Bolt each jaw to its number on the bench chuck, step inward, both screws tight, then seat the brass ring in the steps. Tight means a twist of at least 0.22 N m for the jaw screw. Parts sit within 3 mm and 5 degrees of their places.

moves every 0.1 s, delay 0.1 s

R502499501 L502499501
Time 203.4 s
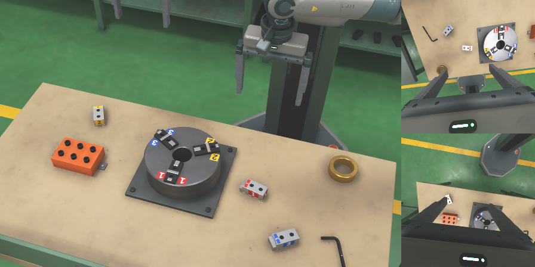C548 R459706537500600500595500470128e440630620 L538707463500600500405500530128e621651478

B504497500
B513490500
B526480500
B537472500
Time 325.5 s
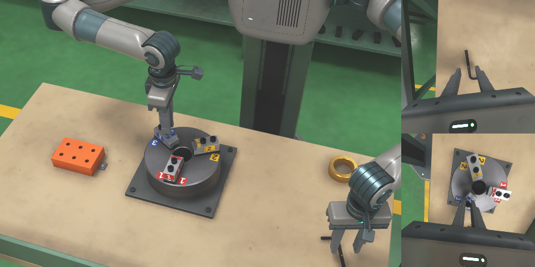C548 R475753479500600500476500403015e408689531 L585778403500600500400500499044e651693454

R500506502500533500500
R500501501499545500500
R500500501500547500500
R500500502500535500500e500498499
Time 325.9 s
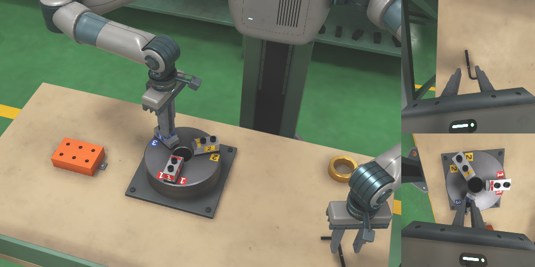C548 R475755479500600500444500417015e408691531 L585778403500600500400500499044e651693454

hold
hold
hold
hold
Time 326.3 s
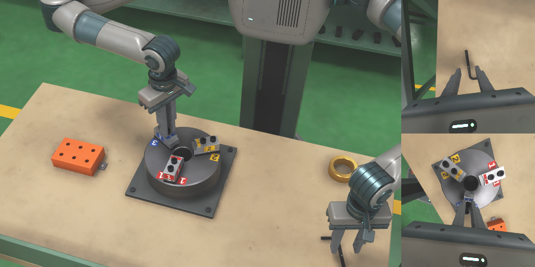C548 R475755479500600500426500433015e408691532 L585778403500600500400500499044e651694454

hold
R500500502500500500510
R500500502500500500504
R495499502
R486498503
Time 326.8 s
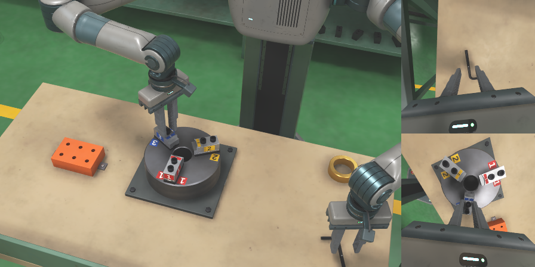C548 R475755480500600500426500433022e408691532 L585778403500600500400500499044e651694454

R488498498
R500498487
R513498484
R522499491
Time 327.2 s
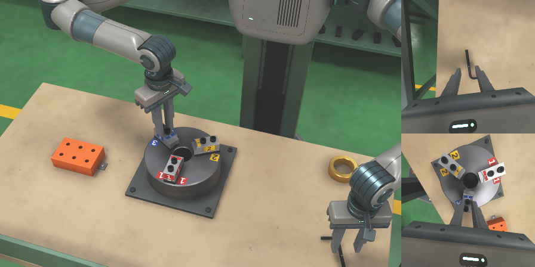C548 R473755480501600501426501433023e407691533 L585778403500600500400500498044e651694454

R515498507
R499499523
R484499523
R477499513
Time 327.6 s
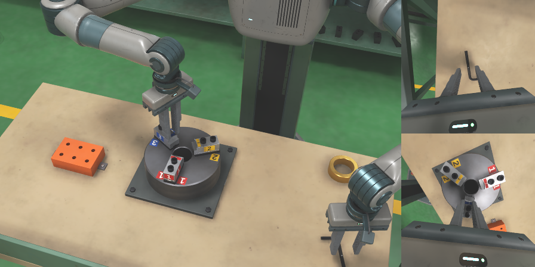C548 R477755478500600499426499433023e409691530 L585779402500600500400500499044e651694454

R486498496
R502499479
R517500478
R524500489
